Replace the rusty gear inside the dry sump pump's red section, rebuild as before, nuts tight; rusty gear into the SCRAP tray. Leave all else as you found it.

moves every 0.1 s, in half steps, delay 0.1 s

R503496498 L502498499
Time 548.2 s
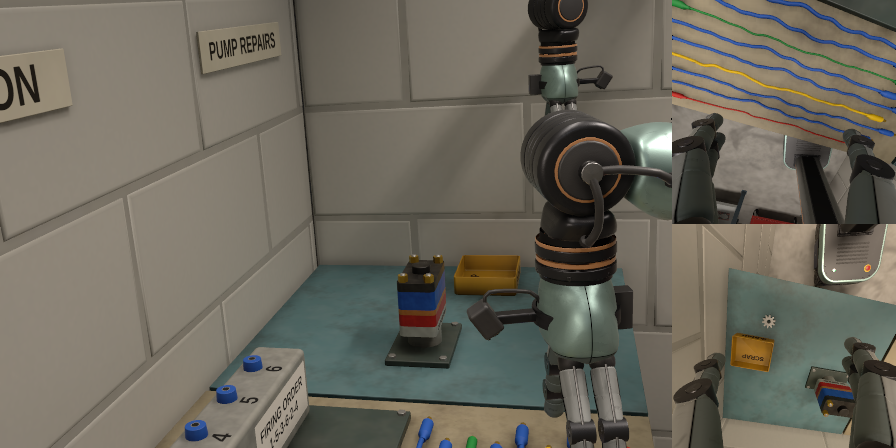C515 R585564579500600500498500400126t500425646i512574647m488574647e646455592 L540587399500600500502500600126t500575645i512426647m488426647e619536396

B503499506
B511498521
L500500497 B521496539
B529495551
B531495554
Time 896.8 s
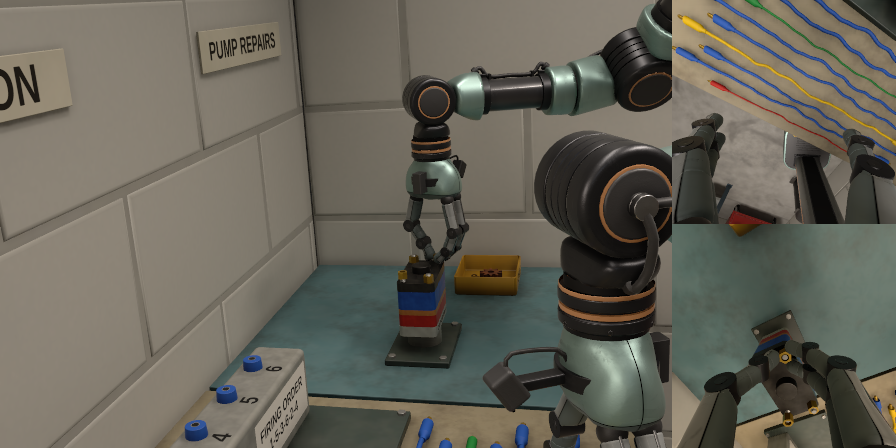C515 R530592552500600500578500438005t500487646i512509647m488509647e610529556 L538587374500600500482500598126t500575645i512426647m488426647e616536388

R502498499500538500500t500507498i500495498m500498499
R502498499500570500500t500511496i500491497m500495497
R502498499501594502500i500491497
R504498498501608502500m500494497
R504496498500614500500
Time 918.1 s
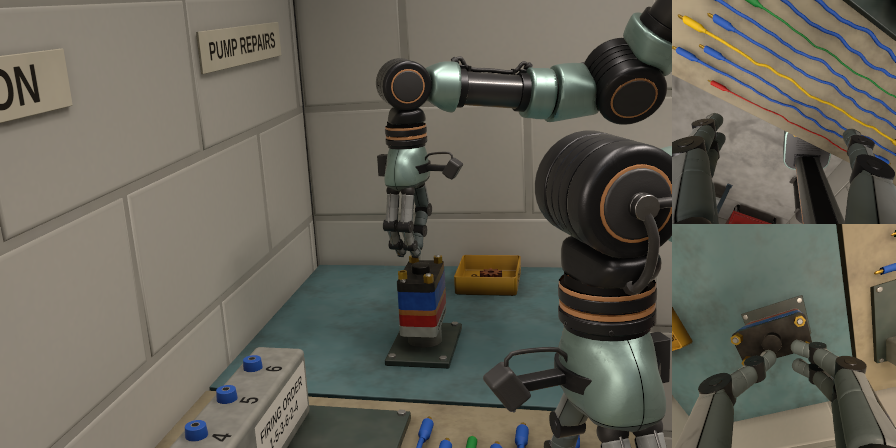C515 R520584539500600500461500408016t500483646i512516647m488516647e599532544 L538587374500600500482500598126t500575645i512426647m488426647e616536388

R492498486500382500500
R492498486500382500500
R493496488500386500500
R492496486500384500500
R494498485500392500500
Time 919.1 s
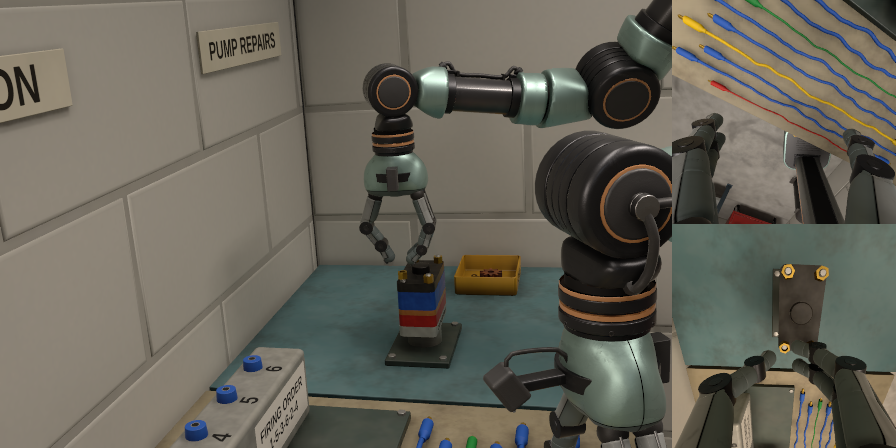C515 R515586533500600500599500485016t500483646i512516647m488516647e594532536 L538587374500600500482500598126t500575645i512426647m488426647e616536388

R503522501
R503510501
hold
R504498498
hold
hold
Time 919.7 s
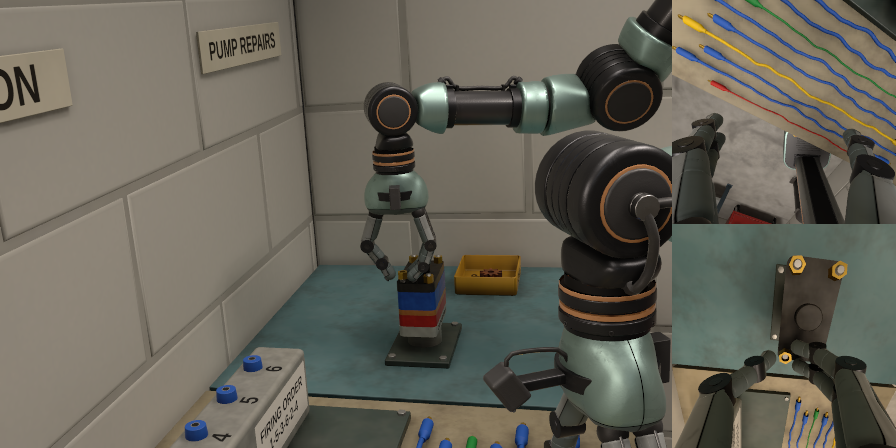C515 R515592533501600500599499490016t500483646i512516647m488516647e594532535 L538587374500600500482500598126t500575645i512426647m488426647e616536388

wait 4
R504496500501502502500t500505500i500495500m500495500
R504496500501504502500
R503498501500504500500t500506500i500495500m500495500
R502498499500504500500t500500499i500495500m500495500
Rt500500499i500495500m500495500
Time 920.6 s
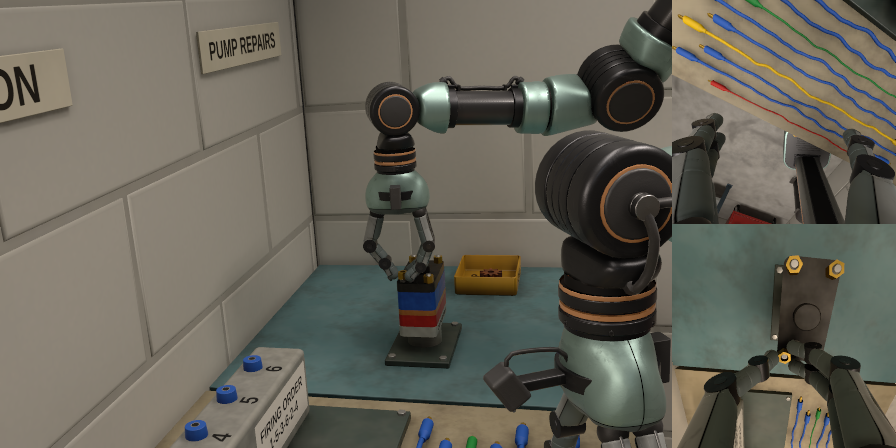C515 R515592533500600500599500487007t500487646i512511647m488511647e595533535 L538587374500600500482500598126t500575645i512426647m488426647e616536388

R504498498500508500500i500495500m500494500
R502496499500538500500t500501499i500499499m500499499
R502496499500572500500t500505498i500497498m500498498
R502498499500596500500t500509497i500495497m500496497
R502498499500612500500t500510496i500494497m500494497
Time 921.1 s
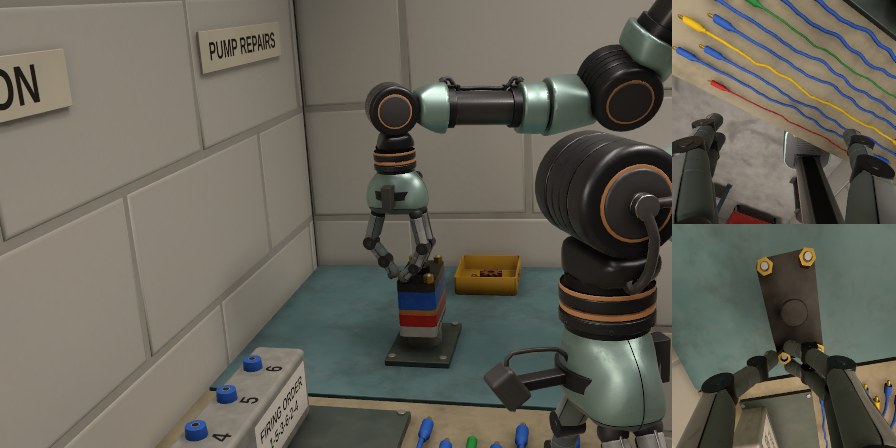C515 R515592533500600500582500443003t500487645i512507646m488507646e595533535 L538587374500600500482500598126t500575645i512426647m488426647e616536388

R504496500501616502500
R504496498501616502500t500510496i500493497m500494497
R504496498500618500500t500511496i500493497m500493497
R504496498500620500500t500511495i500493497m500492497
R504496498500618500500
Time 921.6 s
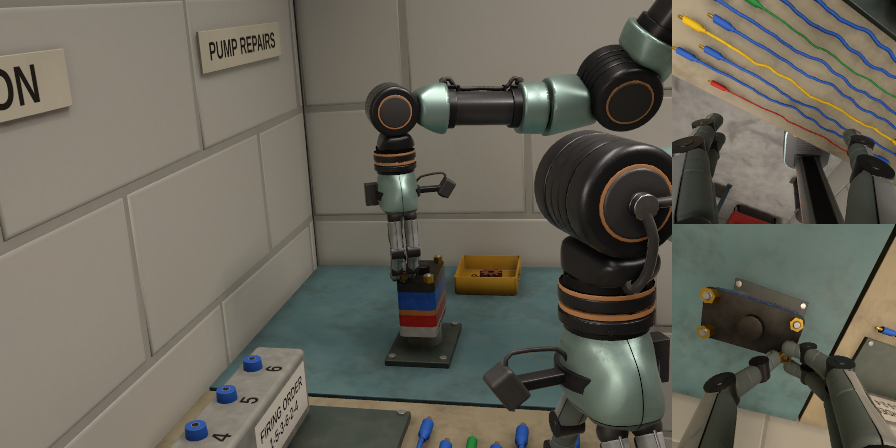C515 R515592533500600500498500400001t500488645i512506645m488507645e595533535 L538587374500600500482500598126t500575645i512426647m488426647e616536388

R503496497501616502500t500511495
R503496497501616502500
R503496497500616500500
R503496497500618500500
R501496497500616500500
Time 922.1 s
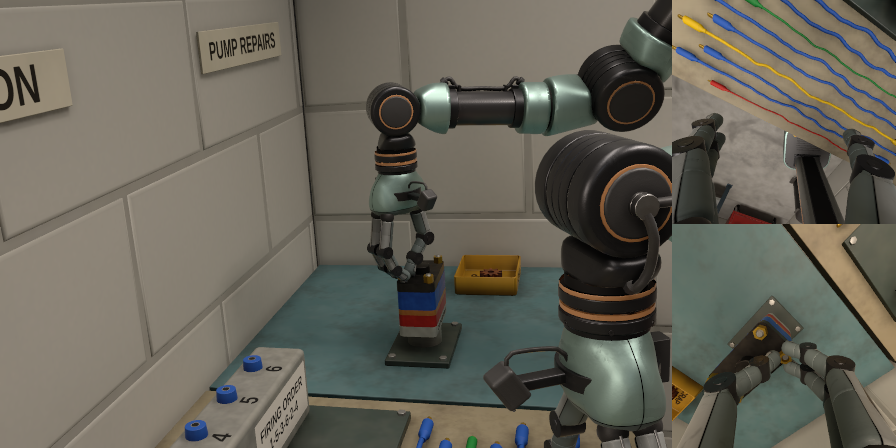C515 R515592533500600500411500455001t500488645i512506645m488506646e595533536 L538587374500600500482500598126t500575645i512426647m488426647e616536388

R501496497501618502500
R501496497501616502500
R501496497500618500500
R501496497500618500500
R501496497500618500500
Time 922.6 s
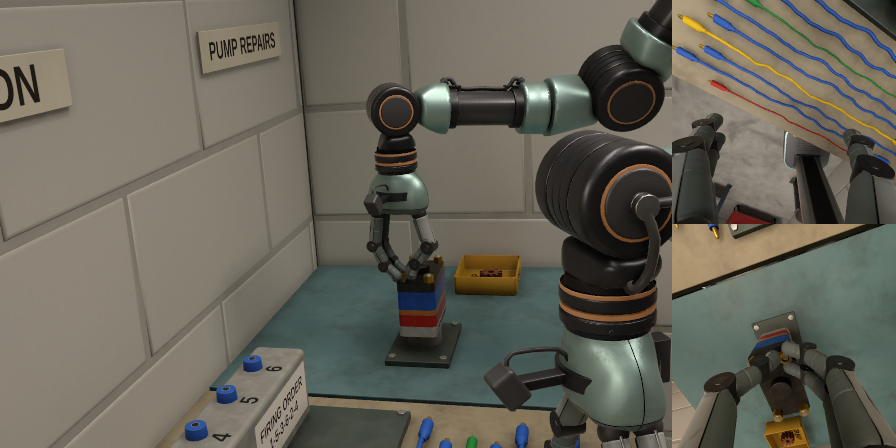C515 R515592533500600500419500559001t500488645i512506645m488506646e595533535 L538587374500600500482500598126t500575645i512426647m488426647e616536388

R502496499501618502500
R502496499501616502500
R502498499500618500500
R502498499500616500500
R502496499500616500500
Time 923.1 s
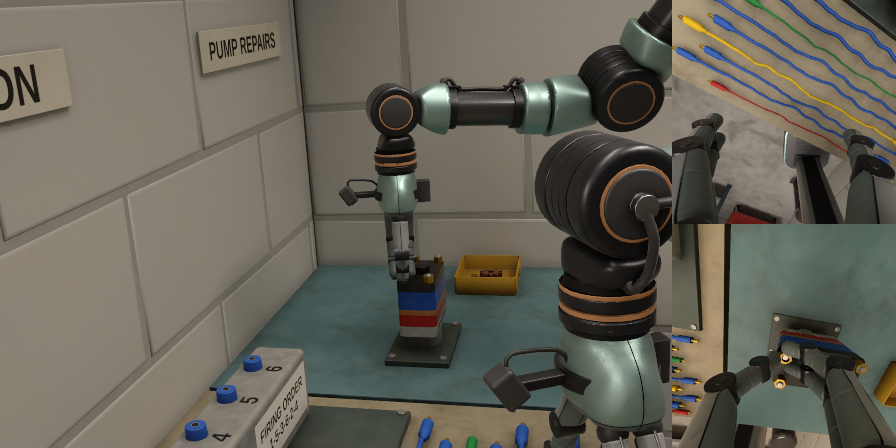C515 R515592532500600500514500599000t500489645i512506645m488507646e595533535 L538587374500600500482500598126t500575645i512426647m488426647e616536388

R502496499500618500500
R503496501500616500500
R503496501500606500500
R504496498500588500500
R504496498500554500500t500510496i500496499m500493497
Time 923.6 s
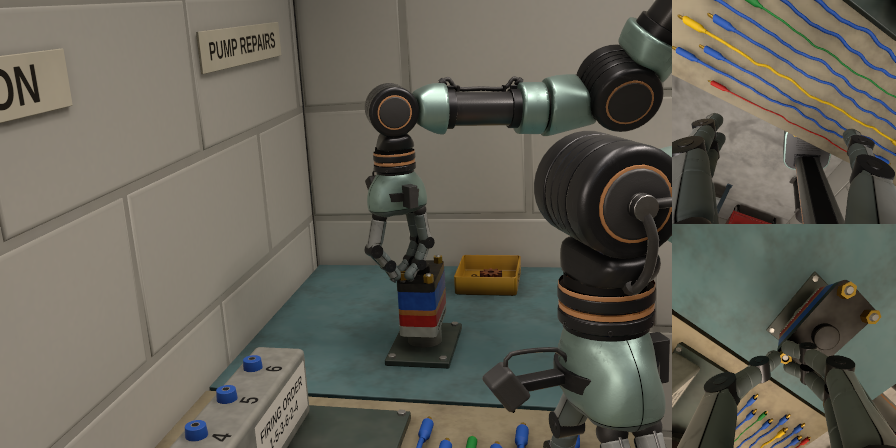C515 R515592533500600500595500532000t500489645i512506645m488507646e595533535 L538587374500600500482500598126t500575645i512426647m488426647e616536388

Rt500508497i500497500m500494498
Rt500509496i500496499m500493497
Rt500508497i500496499m500494498
Rt500507497i500497499m500495498
Rt500502499i500499499m500498499
R504496498500492500500t500499500i500501500m500501500
R504494498500462500500t500498500i500502500m500502500
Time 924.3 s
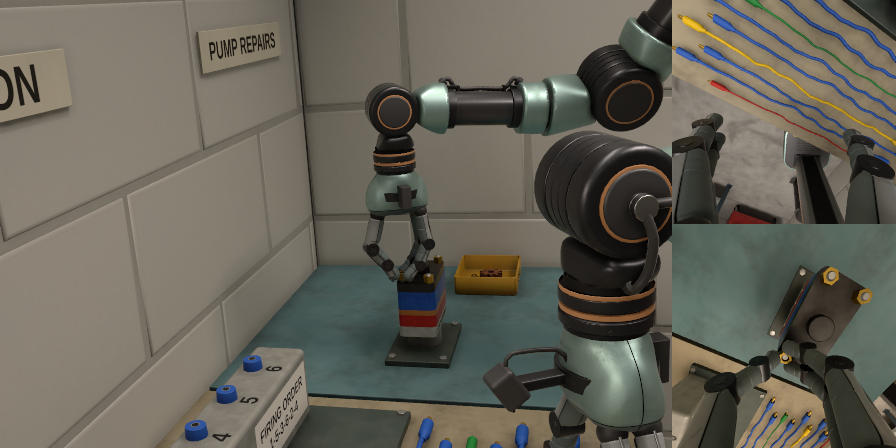C515 R515592533500600500597500524002t500488645i512506646m488507646e595533535 L538587374500600500482500598126t500575645i512426647m488426647e616536388

R504494498500430500500t500497500i500504500m500504500
R504494498500406500500t500496500i500505500m500505500
R504496498501392502500t500496500i500508500m500508500
R502498499501386502500m500506500
R502498499500388500500t500501500i500504500
